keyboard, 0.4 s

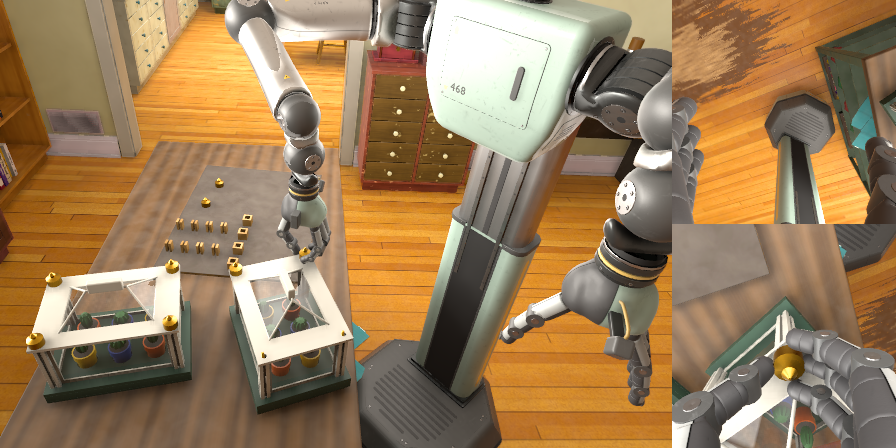R -26 679 776, 2 100 -1, 96 -2 -28, 20, tips 0 -16 144, 23 11 144, 0 22 148, -23 9 144. L 321 470 365, 1 100 0, -91 0 41, 126, tips 0 76 145, 23 -74 147, 0 -74 147, -23 -74 147. Base. Camera 847, 4 61 79, 100 -6 0

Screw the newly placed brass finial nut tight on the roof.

R> d2 w2 e47 x15 thumb 0 -2 1 middle 0 3 1 ring 0 1 0
